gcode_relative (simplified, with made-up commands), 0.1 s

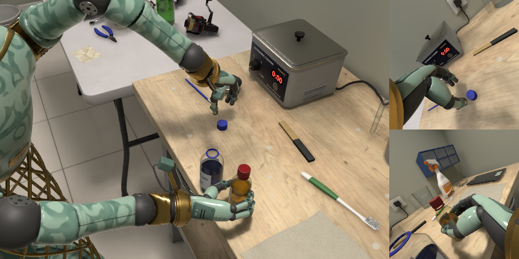R 558 92 63, 33 90 -29, 94 -35 0, 32, tips 15 16 104, 17 60 105, 3 60 106. L 457 316 73, -1 0 -100, -41 -91 0, 40, tips 13 -13 105, 20 -66 105, 6 -65 105. Camera 630 -376 675, -24 68 -69, 94 33 0

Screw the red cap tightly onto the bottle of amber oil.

T1 G91 G1 X0.2 Y-0.7 Z-3.9 A0.0 B0.0 C0.0 S16.8
T2 G91 G1 X0.8 Y0.0 Z-3.6 A-0.1 B0.2 C8.8 S38.4
T2 M100 (thumb) -0.1 -1.3 0.0
T2 M100 (middle) 0.0 1.1 0.0
